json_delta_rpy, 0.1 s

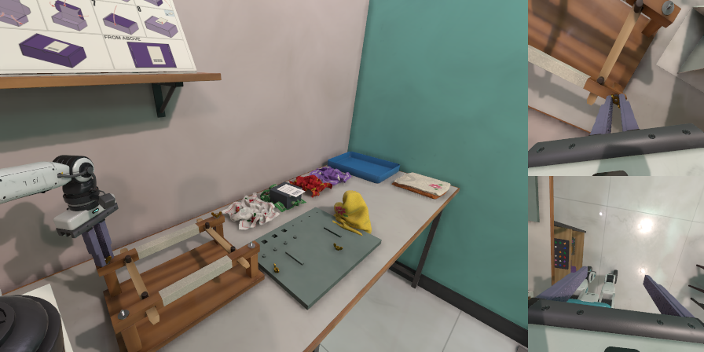R 416 -145 416, 0 0 -100, 0 -100 0, 128. L 145 735 149, 0 0 -100, -82 -58 0, 16. Base. Head 49 24. Camera 131 69 618, 60 69 -41, 75 -66 0

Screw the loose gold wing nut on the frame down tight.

{"left": {"grip": 0.31}}
